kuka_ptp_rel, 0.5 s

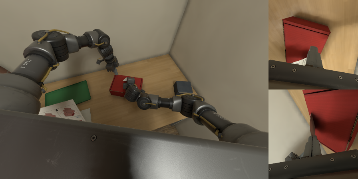R joints 44 2 -96 89 31 -69 -23, 530 108 943, 77 27 -59, -62 4 -79, 0. L joints 79 24 -102 64 -67 8 39, 596 217 937, -6 -19 -98, 100 -4 -6, 0. Torso joints 886. Base. Head 8 60. Camera 117 8 1564, 49 7 -87, 14 -99 0

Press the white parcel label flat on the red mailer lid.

R: PTP_REL {A1 -1.63, A2 -1.18, A3 -5.88, A4 -4.00, A5 4.74, A6 2.73, A7 1.37}
R: GRIP(0.2)
L: PTP_REL {A1 -2.46, A2 -15.69, A3 -4.60, A4 -16.13, A5 -0.93, A6 3.32, A7 0.04}
